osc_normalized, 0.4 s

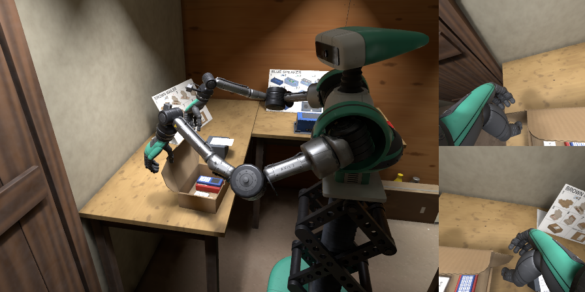R 624 -127 1029, -18 32 -93, 90 -34 -29, 40, tips 15 19 124, 21 75 125, 4 75 125, -13 75 122, -27 77 109. L 635 157 1013, -16 -33 -93, -89 -35 28, 41, tips 15 -19 124, 21 -75 125, 4 -75 125, -13 -76 122, -27 -78 110. Base. Camera 160 996 1572, 26 -85 -46, -96 -29 -1

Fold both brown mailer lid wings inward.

[0.012, 0.060, -0.169, 0.007, 0.011, -0.034, 0.15, 0.000, 0.000, 0.000, 0.000, 0.000, 0.000, 0.000, 0.000, 0.000, 0.000, 0.000, 0.000, 0.000, 0.000, 0.000, -0.011, -0.002, -0.049, 0.000, 0.000, 0.000, 0.15, 0.000, 0.000, 0.000, 0.000, 0.000, 0.000, 0.000, 0.000, 0.000, 0.000, 0.000, 0.000, 0.000, 0.000, 0.000, 0.000, 0.000, 0.000]
